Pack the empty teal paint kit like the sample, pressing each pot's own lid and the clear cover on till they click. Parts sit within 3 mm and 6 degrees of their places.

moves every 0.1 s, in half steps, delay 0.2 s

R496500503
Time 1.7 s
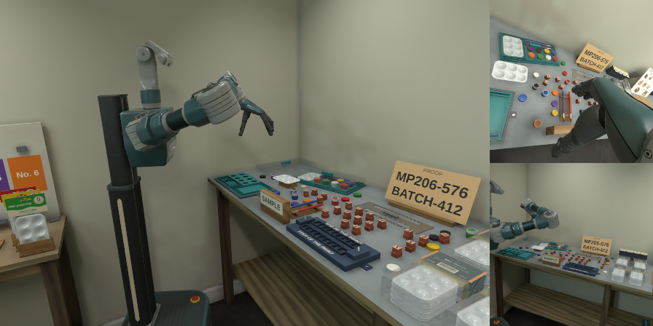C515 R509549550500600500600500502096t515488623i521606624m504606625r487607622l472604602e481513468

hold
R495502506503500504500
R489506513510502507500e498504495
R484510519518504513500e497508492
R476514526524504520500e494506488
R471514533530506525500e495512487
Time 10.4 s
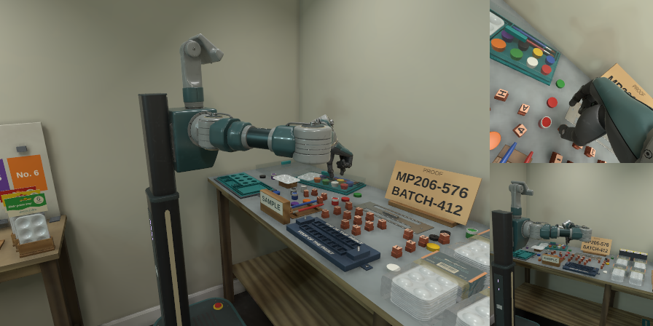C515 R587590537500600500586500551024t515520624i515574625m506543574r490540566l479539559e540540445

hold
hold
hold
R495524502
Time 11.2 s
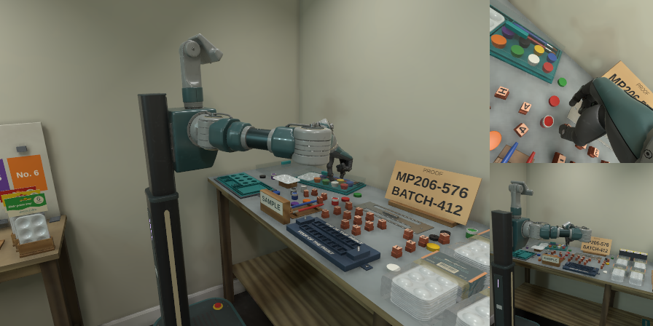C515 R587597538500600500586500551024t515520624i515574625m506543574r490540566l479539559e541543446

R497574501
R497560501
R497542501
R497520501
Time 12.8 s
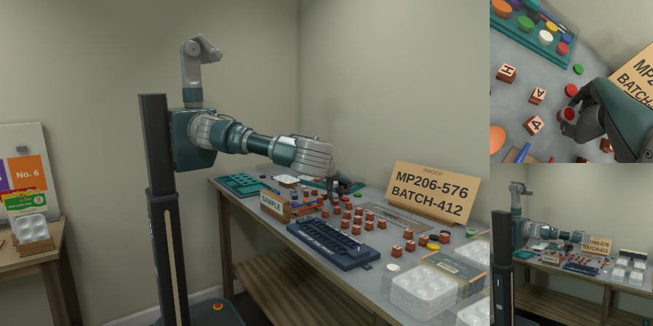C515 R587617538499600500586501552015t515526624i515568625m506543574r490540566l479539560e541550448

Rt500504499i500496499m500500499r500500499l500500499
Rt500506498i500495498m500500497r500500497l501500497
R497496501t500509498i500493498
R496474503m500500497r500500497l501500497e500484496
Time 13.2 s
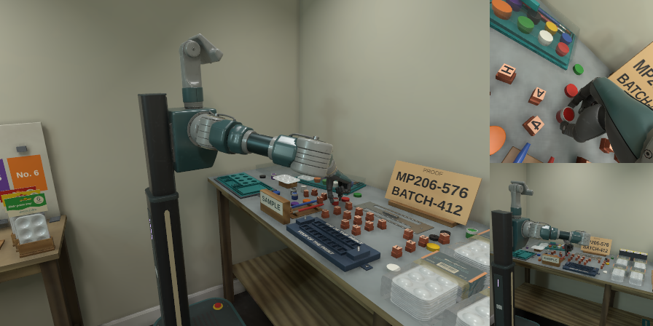C515 R587617538499600500586501552013t515527624i515566626m506543573r490540565l479539559e541550448

R492448507t500507499i501493499m500500497r500500497
R474430527500494500500t501507499m500500497r500500497l500500498
R450430554500486500500
R430448577500480500500i501493498m500500498r500501498l500501498
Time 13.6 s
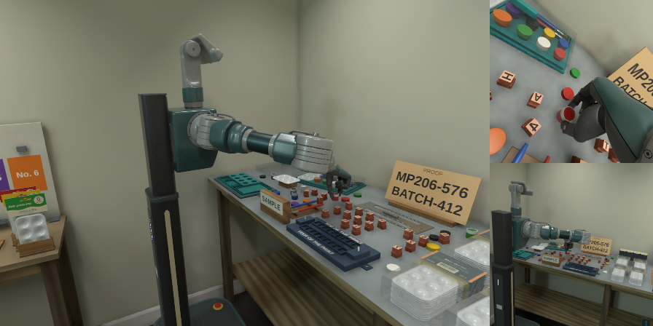C515 R585609540499600500585501553012t515527625i515566626m506543569r490540561l479539556e542546448

R418472592500478500500e532496549
R413490598500478500500e537502562
R413496598500478500500e537506571
R413498598500476500500e534512581
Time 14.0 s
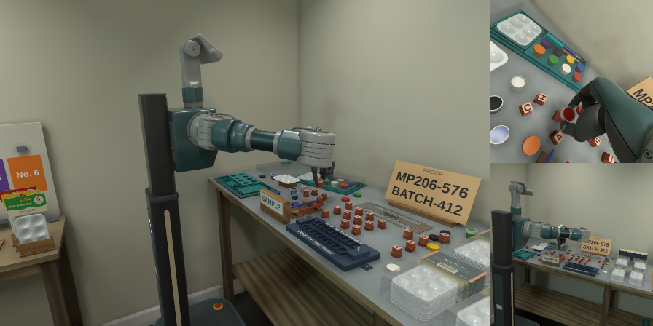C515 R570602557500600500576500565012t515527625i515566626m506543567r490541560l479540554e548545458

R413500598500476500500e532510591
R413500598500476500500e528512593
R413500598502478501500e522510602
R413498598502478501500e517510603
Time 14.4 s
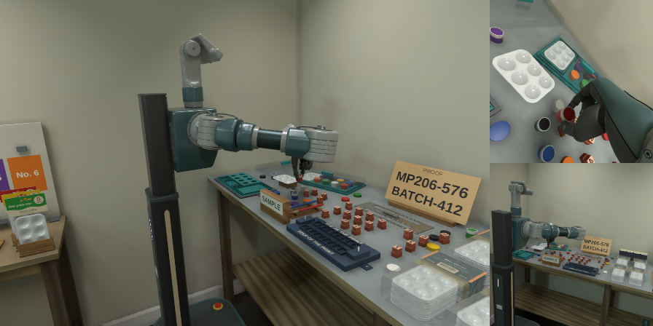C515 R552602576500600500565501576012t515527625i515566626m506543567r490541560l479540554e555548476

R413498598500476500500e511508607
R411500597500476500500e504510608
R411500597500476500500e496508611
R412500595500478500500e487510611
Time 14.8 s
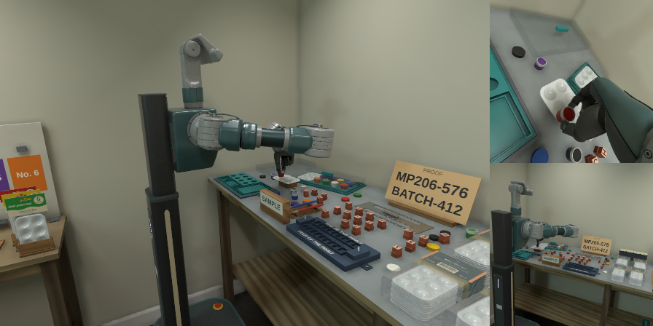C515 R534601596499600500551501586012t515527625i515566626m506543567r490541560l479540554e557549499

R414498596500478500500e480504610
R413500598502478501500e472504609
R413502598503476499500e465506605
R413500598503476499500e457506604
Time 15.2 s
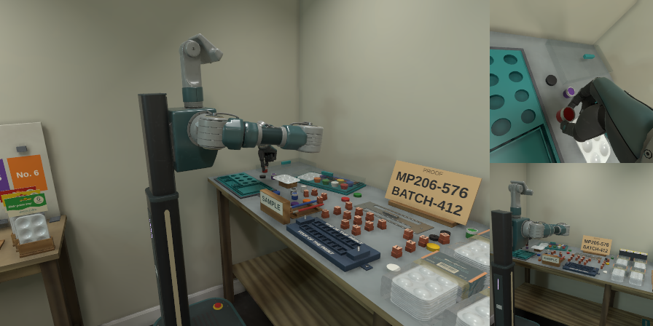C515 R516602616499600499537501593012t515527625i515566626m506543567r490541560l479540554e553550522

R412502595500478500500e450506600
R417506589500478500500e447504592
R425510582502480501500e446508581
R445516560
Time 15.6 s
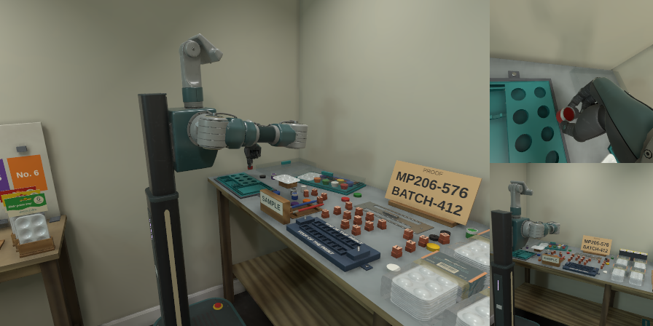C515 R499602635499600499521501598012t515527625i515566626m506543567r490541560l479540554e542551543

R464518538502496501500e468524534
R483514516e481526516
hold
hold
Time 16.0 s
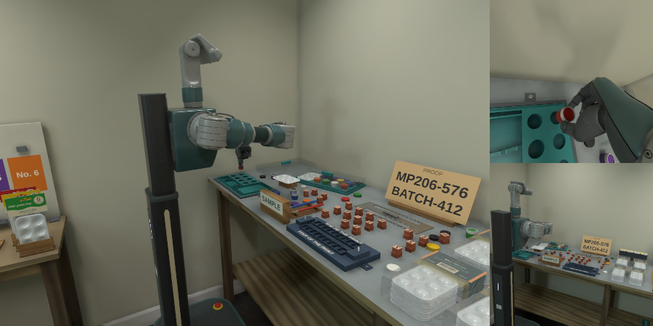C515 R490606644499600500516501599012t515527625i515566626m506543567r490541560l479540554e535555551

hold
hold
R498500499
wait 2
R499500497
hold
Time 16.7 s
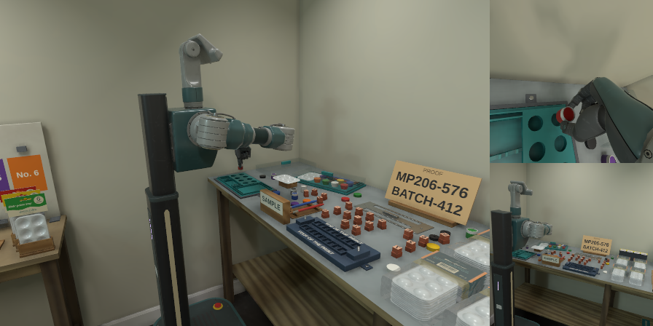C515 R490606644499600500516500599012t515527625i515566626m506543567r490541560l479540554e535555551

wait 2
R503520499e497522496
R507538499498498499500e494546490
R505542498e490548493
R501530498e494528495
R498524499
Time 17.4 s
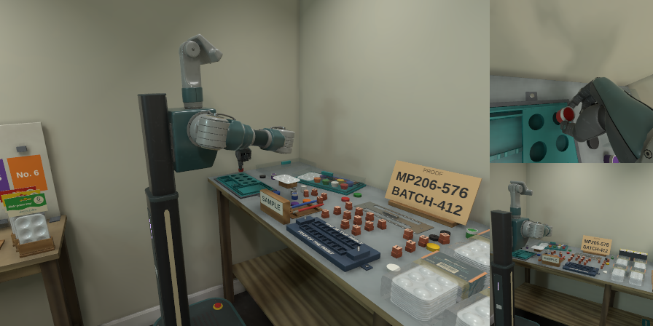C515 R491611644499600499515501599012t515527625i515566626m506543567r490541560l479540554e534562550

R498520499t499507498m500501499r500501499
R498514499
hold
hold
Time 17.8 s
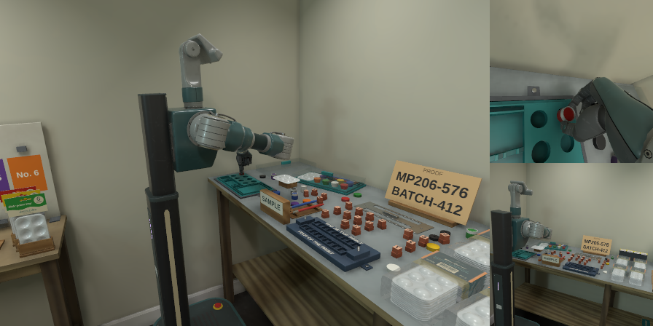C515 R491616644499600499515501599013t514527624i515566626m506544567r490541559l479540554e533564550

Rt501506499i501495499
Rt500502500i500498500
Rt500499500i500501500
Rt500499500i500501500
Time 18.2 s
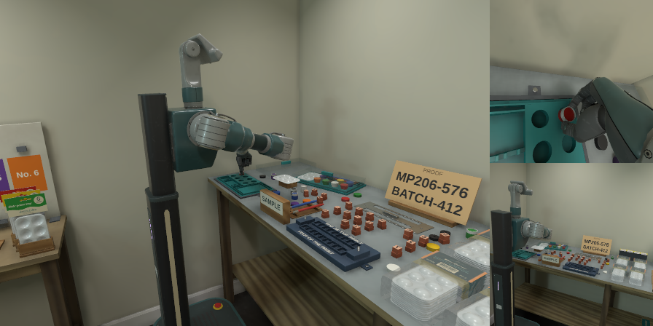C515 R491616644499600500515501599013t514527624i515566626m506544566r490542559l479540554e533564550

Rt500498500i500502500
Rt500498500i500503500
Rt501495500i500507500m500500501r500500501l500500501
Rt501495500i500509500m500499503r500500502l500500503
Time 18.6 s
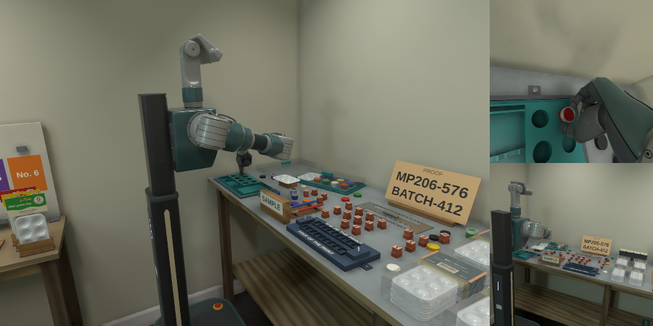C515 R491616644499600499515501599016t514525625i515567625m506544566r490542559l479540554e533564550

Ri500509500m500499505
Rm500500506r500500502l500500503
R498496499r500500502
R501474498l500500502
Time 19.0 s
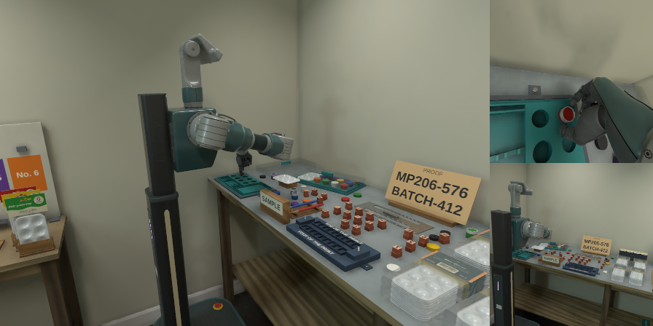C515 R491616644499600499515501599025t514520625i515576625m506543571r490542561l478540557e533564550

R509450491501502498500i499500500m500500501r499500502
R534440465501514498500i500497500
R562448436500526500500r500500502l501499501e547476447
R584466416500536500500e556484425
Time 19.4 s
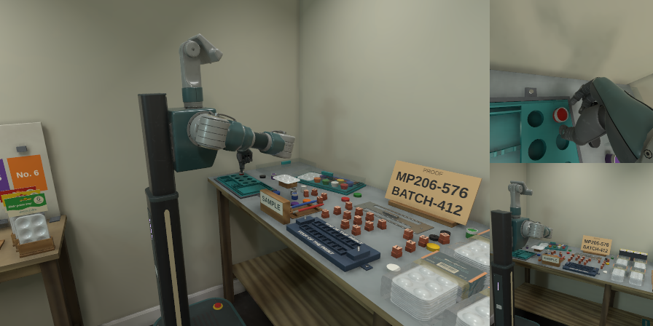C515 R494608642500600500518500598025t515520625i515576625m506544574r490542564l478540559e536561548

R592482409500538500500r500499501e551494416
R596496406500540500500r500499501e546502409
R596500406500540500500e540500406
R596500406500540500500e534500405
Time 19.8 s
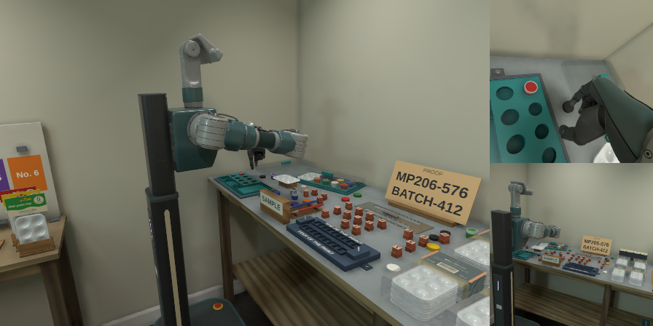C515 R513603624499600500543500590025t514520625i515574625m506544574r490541565l479539559e547559531

R595498408498538499500r500500501e528500405
R594500410498538499500e522498408
R592500409498538499500e516496406
R592500409498540499500e512496406
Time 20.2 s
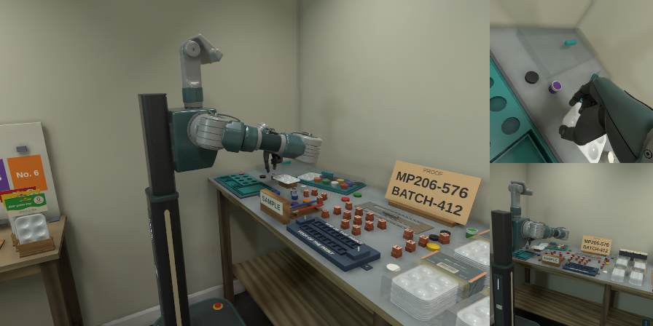C515 R533603606499600500566500575025t514519625i515574625m506544574r490540566l479539559e553559511

R592502409498540499500e506496410
R590506414498538499500e501496419
R582510422500532500500e496496429
R562516441500522500500
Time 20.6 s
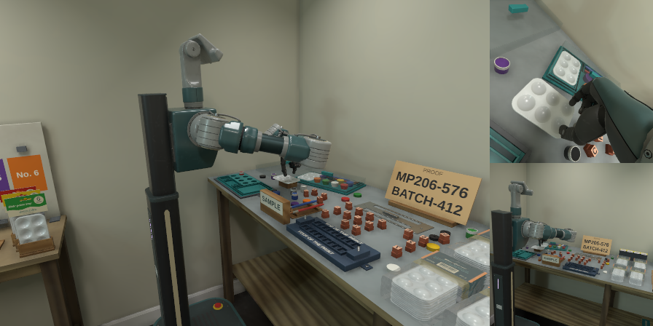C515 R553604587499600500584500554025t514519625i515574625m506544574r490541566l479539559e555558493

R539518461498512499500
R517514484
hold
R497500501500500500500
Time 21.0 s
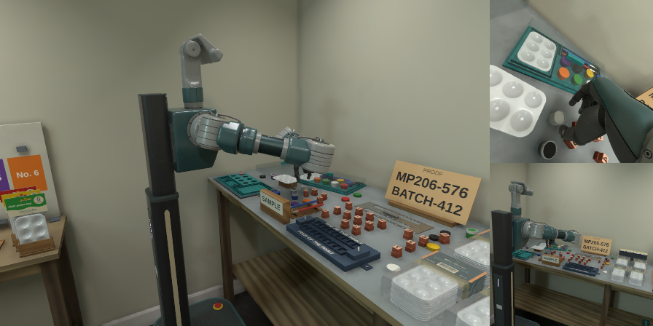C515 R563607578499600500590501544025t514519625i515574625m506544574r490541566l479539559e554559485

hold
R497502501
R496522505
R495542506500502500500
R496548505
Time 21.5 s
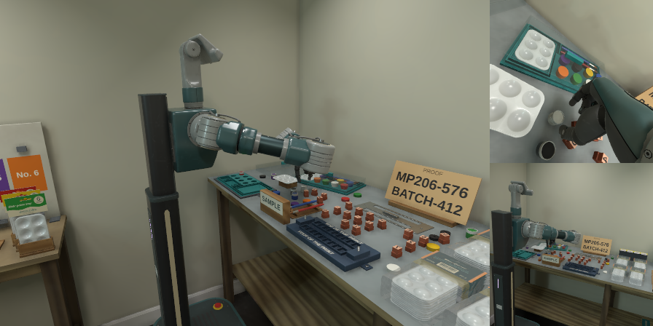C515 R563608578499600500590501544025t514519625i515574625m506544574r490541566l479539559e554560485

R497538501
R498520499
R497506501
hold
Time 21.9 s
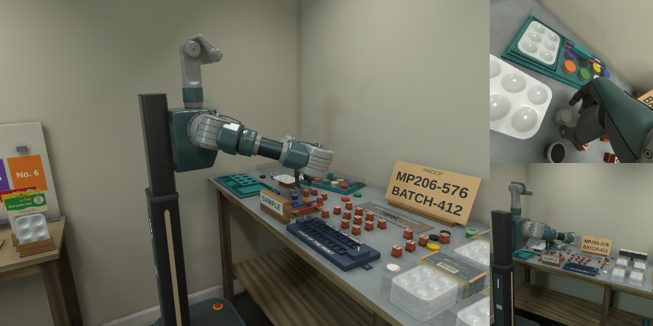C515 R563617579499600500590501543025t514519625i515574625m506544574r490541566l479539559e553564485

hold
hold
hold
R496498503
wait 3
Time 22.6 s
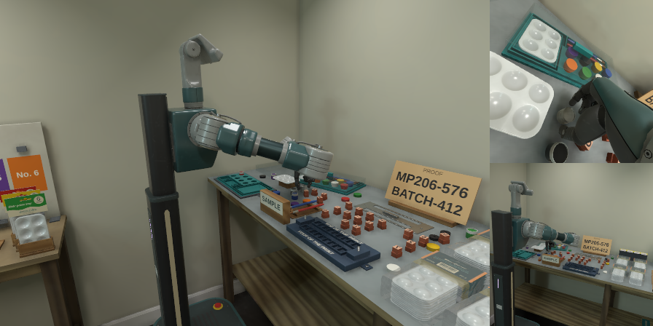C515 R563617579499600500590501544025t514519625i515574625m506544574r490541566l479539559e553564485

Rt501506500i500495500
Rt501511500i500489500
Rt500503500i500498500
Rt500506499i500495499m500500498r500500497l500500498
Rt500506499i500495499m500500497
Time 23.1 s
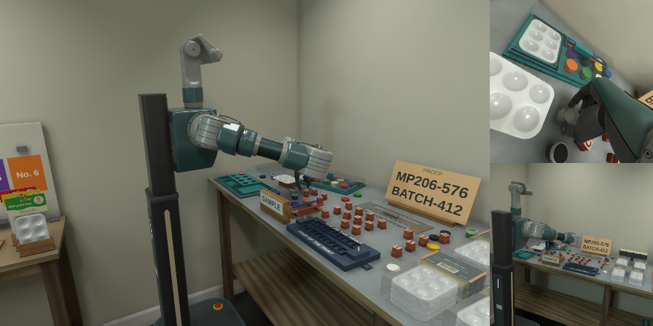C515 R563617579499600500590501543015t515526625i515568626m506544574r490541566l479539559e553564485

Rt500506499i500494499m500500497r500500497l501500497
R497486501m500500497r500500497
R496462500t501506499i501494499m500500497r500500497l500500498e506478496
R483440512500496500500m500500497l500501498e510468511
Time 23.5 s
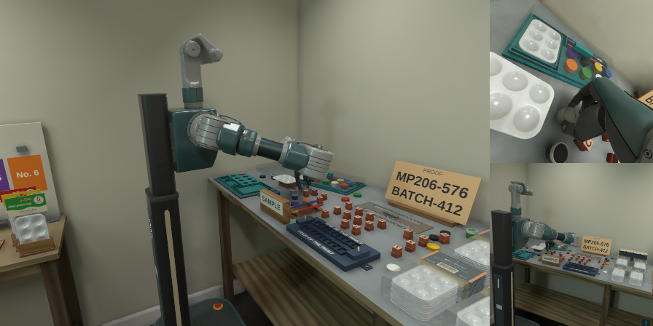C515 R563616579499600500590501543013t515528624i515567625m507544570r490540562l479539556e553564485

R460430532500488500500i501495499m500500497r500501498e512466530
R436438556500478500500
R417458571500474500500
R407480579500472500500
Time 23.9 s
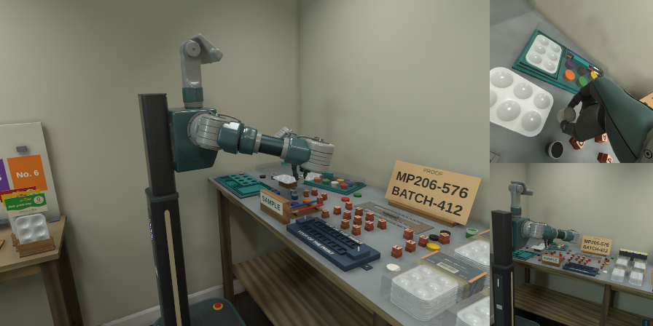C515 R556604585499600500586501550013t515528625i515567625m507544566r490541560l479540554e555558491

R403492582500470500500e496502587
R403498582500470500500e492502587
R404498580500470500500e486502589
R404500580500472500500e481502591
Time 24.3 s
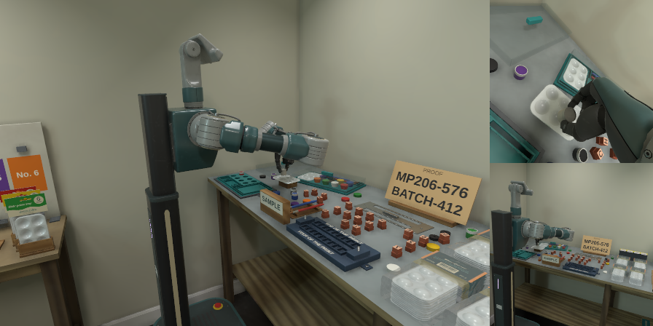C515 R537601601499600500574501567012t515528625i515567625m507544566r490541560l479540554e554558508

R405500583500472500500
R405502583502470501500
R403502582502470501500
R407506578500472500500e460502583
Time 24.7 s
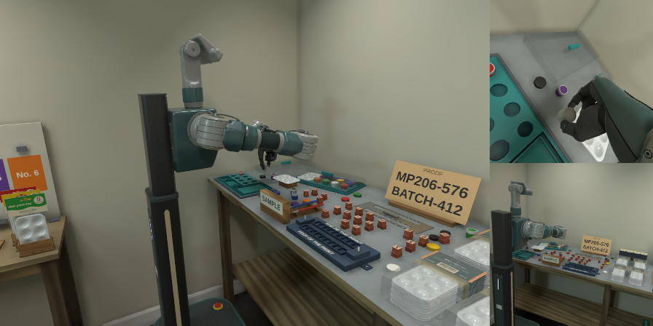C515 R517601617499600500559501581012t515528625i515567625m507544566r490541560l479540554e549558527

R412508573500474500500e458498578
R429514559502480501500
R450518540502488501500
R472516522
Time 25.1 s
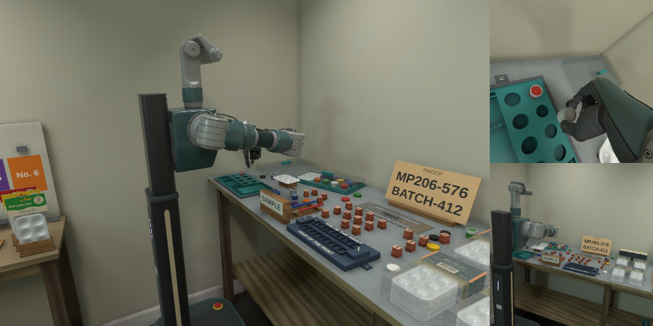C515 R499603632499600499543501590012t515528625i515567625m507544566r490541560l479540554e540559543

R487508509501498498500
hold
hold
R501498498502500501500
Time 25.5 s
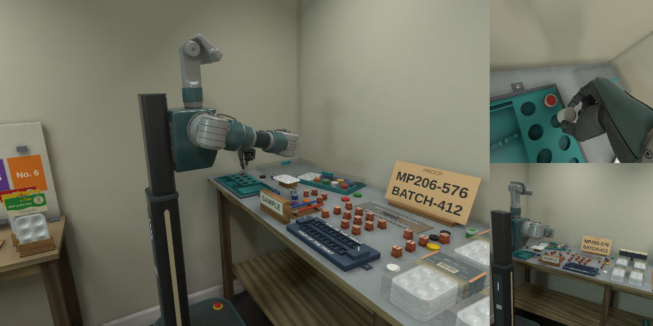C515 R496605635500600500541501591012t515528625i515567625m507544566r490541560l479540554e538560546

hold
hold
R496520494t499505499l500501499
R496538489
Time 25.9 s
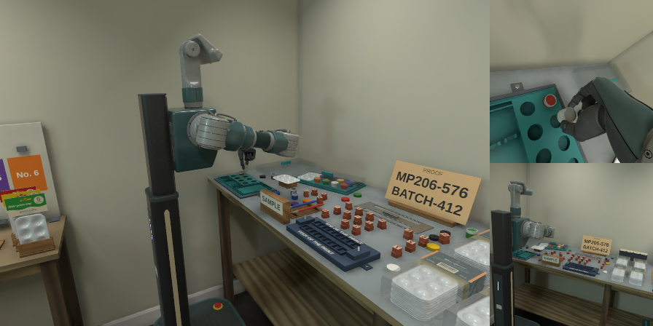C515 R496605635499600500541500591012t515528625i515567625m507544566r490541560l479540554e538560546

R498544490499500502500
R497534496
R498526499
R498522499e495520496
